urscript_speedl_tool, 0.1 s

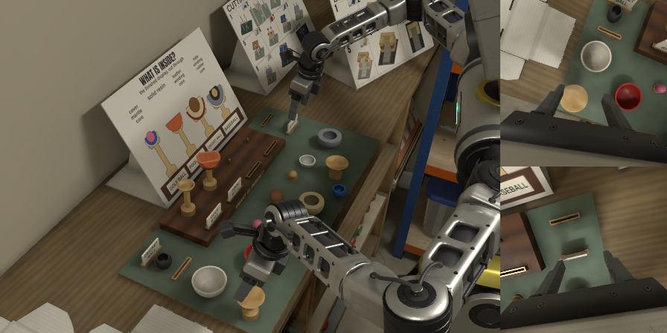R 137 921 1327, -15 98 9, 49 0 87, 72. L -6 894 703, -32 94 12, 33 0 94, 70. Base. Camera 992, 0 65 76, 100 0 0

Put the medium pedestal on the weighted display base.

speedl(in_tool([0.031, -0.106, 0.006, 0.01, -0.03, -0.18]), a=5) # right
rq_move(88) # right
speedl(in_tool([-0.060, -0.070, -0.020, 0.08, 0.04, -0.18]), a=5) # left
rq_move(93) # left
set_base([0.000, 0.000, -0.18])
